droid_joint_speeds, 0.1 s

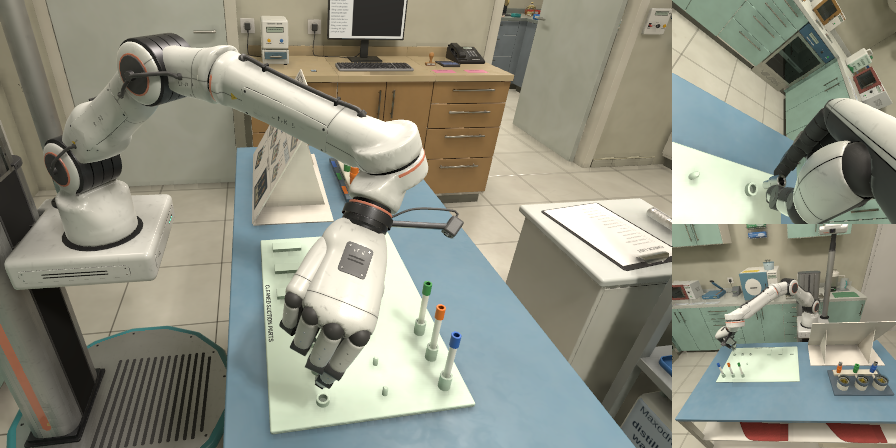R joints 38 45 58 -73 97 47, 505 -548 78, -28 3 -96, -34 -94 7, 0, tips 22 49 176, 23 80 178, 9 62 91, -14 58 81, -31 58 73. Torso joints 450. Base. Camera 440 -939 541, 15 84 -52, 99 -16 4

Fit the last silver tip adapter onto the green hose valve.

[-0.04, -0.08, 0.11, 0.01, -0.03, 0.03, 1.00, 0.000, 0.000, 0.000, 0.000, 0.000, 0.000, 0.000, 0.000, 0.000, 0.000, 0.000, 0.000, 0.000, 0.000, 0.000, 0.000, 0.000, 0.000, 0.00]
